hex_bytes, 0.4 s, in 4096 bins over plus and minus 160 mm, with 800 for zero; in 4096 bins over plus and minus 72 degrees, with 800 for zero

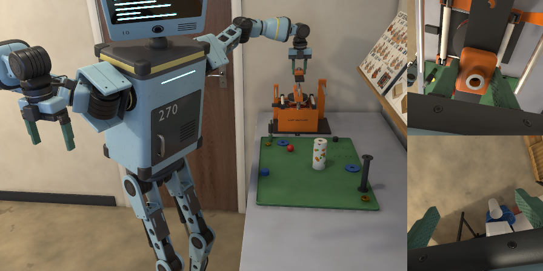R -417 393 848, 1 100 0, 91 -1 -42, 110. L 454 540 1840, 0 100 1, 98 0 -18, 44. Base. Camera 1627, -3 43 90, 100 7 0

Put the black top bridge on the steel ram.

800800800800800800000800807835800800800B60800800800
